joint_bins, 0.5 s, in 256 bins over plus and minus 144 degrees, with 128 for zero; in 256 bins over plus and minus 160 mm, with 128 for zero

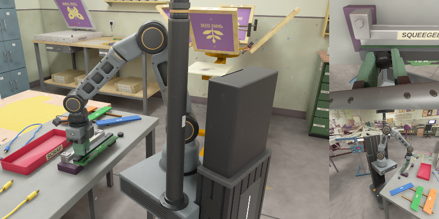R joints -44 12 124 0 45 -168, 317 251 71, 0 0 -100, 53 -85 0, 26. Torso joints 461. Base. Camera -509 685 586, 64 -67 -37, -72 -69 1

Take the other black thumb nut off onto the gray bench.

128 128 128 128 128 137 111 128 128 128 128
